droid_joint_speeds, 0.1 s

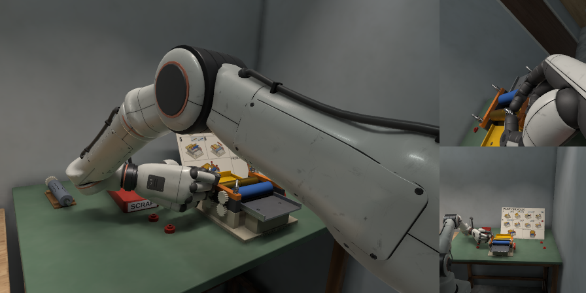R joints -19 65 60 -125 150 156, 689 -58 112, 37 -92 -14, -93 -37 1, 0, tips 25 51 155, 26 80 157, 9 62 96, -14 59 85, -30 58 77. Torso joints 429. Base. Camera 56 250 335, 87 -45 -20, -44 -89 8

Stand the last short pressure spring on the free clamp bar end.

[0.00, 0.00, 0.00, 0.00, 0.00, 0.00, 0.98, 0.002, -0.014, 0.001, 0.000, 0.013, 0.003, 0.000, 0.000, 0.000, 0.000, 0.000, 0.000, 0.000, 0.000, 0.000, 0.000, 0.000, 0.000, 0.00]
